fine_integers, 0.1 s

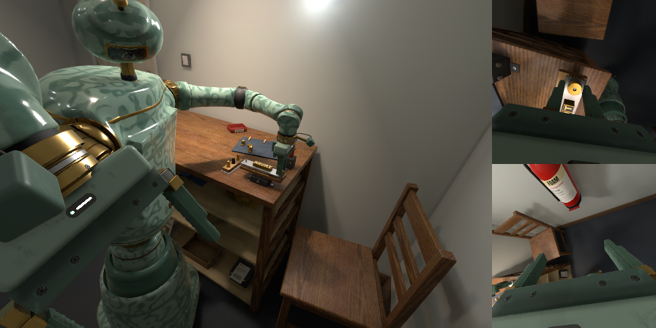R 327 -454 327, 58 -4 -81, -44 -85 -27, 110. L 534 164 90, 0 1 -100, -45 -89 0, 34. Base. Camera 390 -574 532, 1 86 -50, 100 3 6
32727,-45363,32741,-27650,7932,-8987,11000,53388,16388,9003,-30523,7184,93,3350,0,0,0

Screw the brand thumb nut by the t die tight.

32714,-45341,32749,-27648,7929,-8996,11000,53368,16402,8971,-31349,-1041,43,3350,3,4,-1
